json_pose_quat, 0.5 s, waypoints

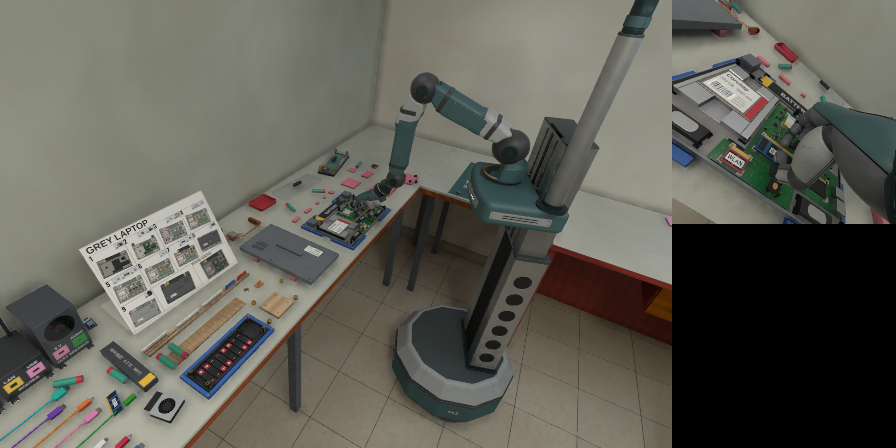R 526 -95 832, 3 9 -100, 93 -36 -1, 3, tips 17 32 107, 18 56 108, 7 44 74. Base. Camera 441 1240 1737, 12 -80 -58, -98 -18 5
{"arm": {"position": [0.526, -0.095, 0.832], "rotation": [0.032, -0.825, -0.563, -0.037], "gripper": 0.003, "thumb": [0.017, 0.032, 0.107], "index": [0.018, 0.056, 0.108], "middle": [0.007, 0.044, 0.074]}, "base": [0.000, 0.000, 0.000]}

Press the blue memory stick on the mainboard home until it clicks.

{"arm": {"position": [0.525, -0.096, 0.812], "rotation": [0.030, -0.823, -0.567, -0.031], "gripper": 0.000, "thumb": [0.018, 0.039, 0.106], "index": [0.019, 0.051, 0.107]}}
